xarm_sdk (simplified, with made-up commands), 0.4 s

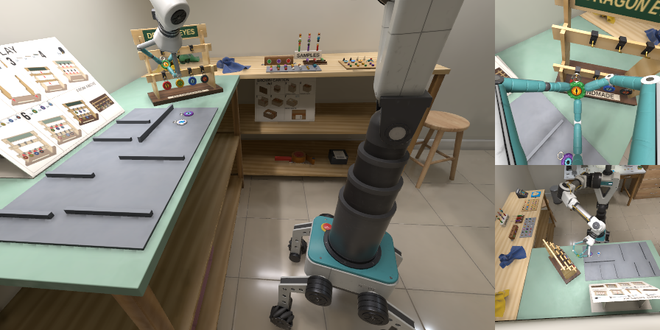R 766 -136 962, 60 -46 -65, -76 -59 -28, 28, tips 0 -20 166, 17 11 166, -18 11 166. Base. Camera 145 608 1143, 31 -75 -58, -93 -35 -5
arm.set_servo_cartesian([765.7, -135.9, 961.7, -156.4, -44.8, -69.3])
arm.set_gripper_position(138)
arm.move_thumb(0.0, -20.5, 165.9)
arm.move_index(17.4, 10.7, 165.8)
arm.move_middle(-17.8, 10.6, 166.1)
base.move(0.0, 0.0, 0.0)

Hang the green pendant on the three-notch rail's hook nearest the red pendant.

arm.set_servo_cartesian([797.1, -186.1, 985.8, -140.5, -48.8, -88.3])
arm.set_gripper_position(65)
arm.move_thumb(0.0, -11.5, 161.6)
arm.move_index(3.5, 4.6, 158.7)
arm.move_middle(-2.9, 2.8, 157.6)
base.move(0.0, -0.1, 0.0)
